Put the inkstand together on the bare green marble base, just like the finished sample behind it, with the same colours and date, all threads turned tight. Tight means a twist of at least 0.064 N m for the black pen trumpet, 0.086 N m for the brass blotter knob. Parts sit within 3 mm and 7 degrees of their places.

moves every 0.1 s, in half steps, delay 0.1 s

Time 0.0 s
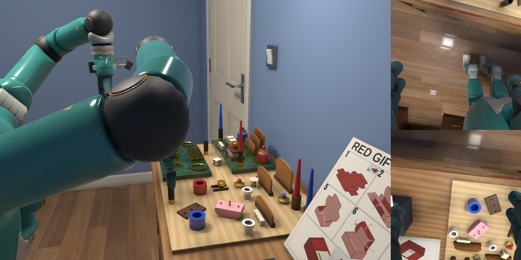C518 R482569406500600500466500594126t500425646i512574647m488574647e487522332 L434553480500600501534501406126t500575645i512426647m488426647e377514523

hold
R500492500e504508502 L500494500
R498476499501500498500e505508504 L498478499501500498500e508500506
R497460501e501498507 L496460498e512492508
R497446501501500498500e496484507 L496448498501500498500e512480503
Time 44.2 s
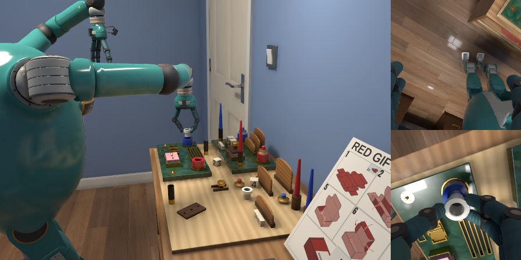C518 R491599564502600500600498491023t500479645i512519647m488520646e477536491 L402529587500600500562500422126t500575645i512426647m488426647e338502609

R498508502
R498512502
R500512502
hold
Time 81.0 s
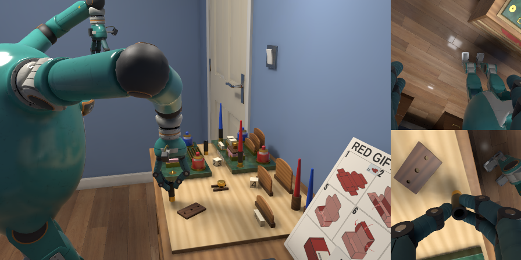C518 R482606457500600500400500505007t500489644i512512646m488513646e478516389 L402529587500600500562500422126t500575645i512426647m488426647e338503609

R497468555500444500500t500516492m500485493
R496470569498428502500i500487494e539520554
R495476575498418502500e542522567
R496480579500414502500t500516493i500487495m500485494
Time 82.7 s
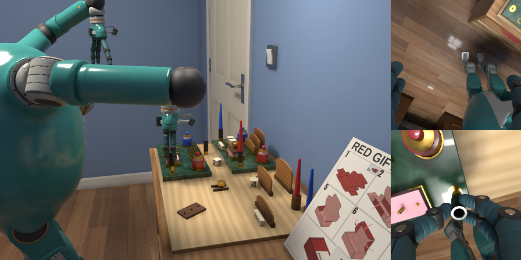C518 R480601498500600496494496400008t500488644i512512646m488513646e495531429 L402529587500600500562500422126t500575645i512426647m488426647e338502609

R503506506
R502510504t500514494i500489496
R500512502t500515493i500488495m500487494
R500510500t500516493i500487495m500486494
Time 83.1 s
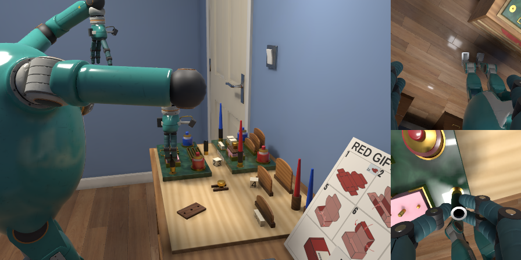C518 R480602499499600496494496400008t500488644i512512646m488513646e495532430 L402529587500600500562500422126t500575645i512426647m488426647e338502609

R500508500
Rt500515493
hold
hold
R502502500502544500500e501496496
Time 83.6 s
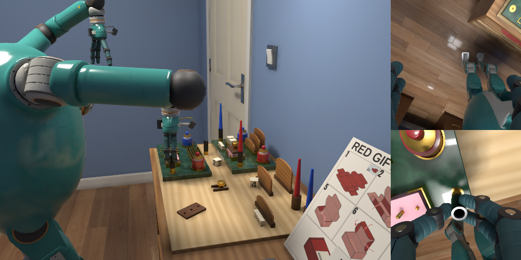C518 R480603499500600496494496400007t500488644i512512646m488513646e495533430 L402529587500600500562500422126t500575645i512426647m488426647e338502609

R502502498502590500500
R502502498502606498500
R500502498502608498500
R500504498502610500500
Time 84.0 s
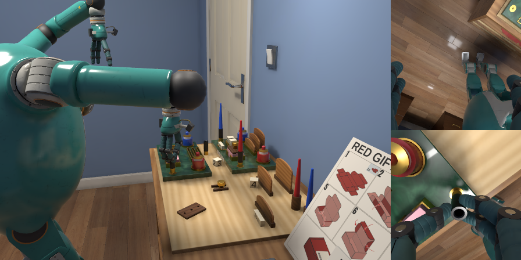C518 R480603499499600498445497416007t500488644i512512646m488513646e495533428 L402529587500600500562500422126t500575645i512426647m488426647e338502609

R500504498500610500500
R498502498500608498500
R498502498500608498500e500502496
R498504498500608498500
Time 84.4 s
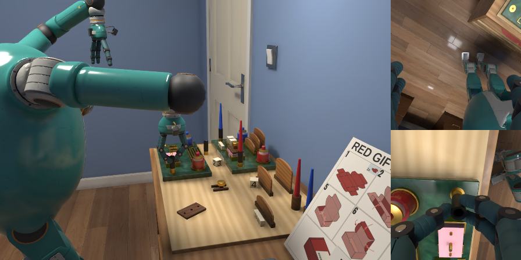C518 R480603498499600500402499482007t500488644i512512646m488513646e495535426 L402529587500600500562500422126t500575645i512426647m488426647e338502609

R498502500500610498500
R498502500500610500500
R498504500500610502500t500515493i500489495m500487495
R498504500500608500500
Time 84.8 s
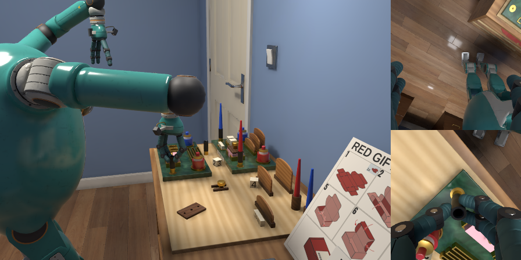C518 R480603497500600500420500560007t500488644i512512646m488513646e494536425 L402529587500600500562500422126t500575645i512426647m488426647e338503609

R498502502498608500500
R498502502498608500500e498504502
R498504502500610500500
R498504502500610500500
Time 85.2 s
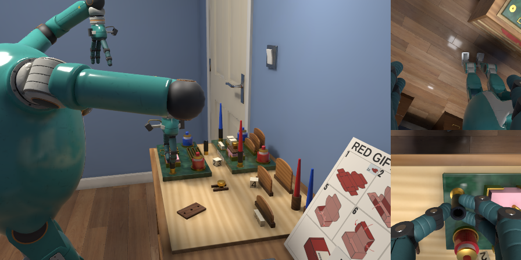C518 R480603497500600500487500599007t500488644i512512645m488513646e494537425 L402529587500600500562500422126t500575645i512426647m488426647e338502609

R500504502500608500500
R500502502500610500500
R500502502500610500500
R500502502500608500500e500506502
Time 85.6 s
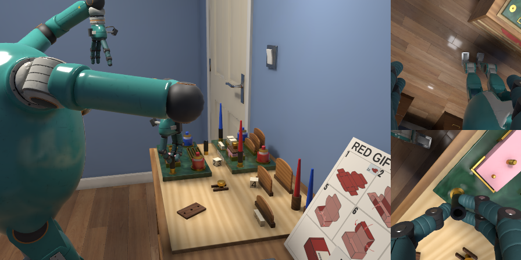C518 R479604497500600500563500577007t500488645i512511645m488513646e494540425 L402529587500600500562500422126t500575645i512426647m488426647e338502609

R502502502500610500500
R502502502500610500500
R502502502500608500500
R502504502500608500500
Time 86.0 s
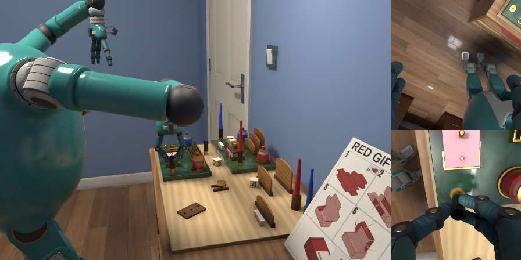C518 R479604498500600500600500507007t500488645i512511645m488513646e494541425 L402529587500600500562500422126t500575645i512426647m488426647e338502609

R502502502500608502500
R502502502498608502500e498508502
R502504500498602500500
R502502500500564500500
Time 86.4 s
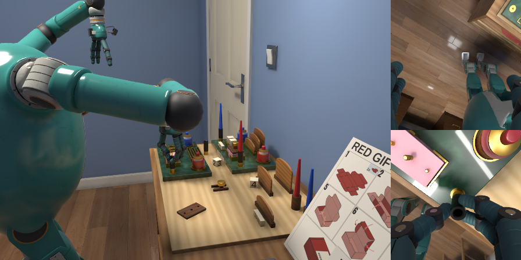C518 R479604498500600500574500432007t500488645i512511645m488513646e493544425 L402529587500600500562500422126t500575645i512426647m488426647e338502609

R500502500500522500500
hold
hold
Rt500512495i500492497m500490496
